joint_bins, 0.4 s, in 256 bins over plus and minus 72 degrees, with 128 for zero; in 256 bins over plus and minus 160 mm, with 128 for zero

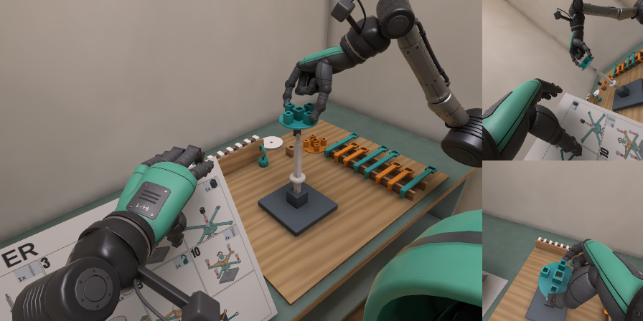R joints 56 23 -26 120 43 -102 61, 494 -46 281, 2 46 -89, 100 -3 1, 45, tips 15 5 124, 15 84 125, 6 45 63, -10 43 56, -22 41 51. L joints -5 40 37 134 101 -67 -46, 405 251 266, 54 -39 -74, -34 70 -62, 96, tips 15 12 123, 21 -106 124, 4 -106 125, -13 -107 122, -28 -104 102. Torso joints 254. Base. Camera 75 360 565, 70 -43 -57, -57 -82 -9

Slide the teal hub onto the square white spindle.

123 129 127 129 128 132 125 80 128 128 128 128 128 128 128 128 128 128 128 128 128 128 128 128 128 128 128 128 128 128 255 128 128 128 128 128 128 128 128 128 128 128 128 128 128 128 128 128 128 128
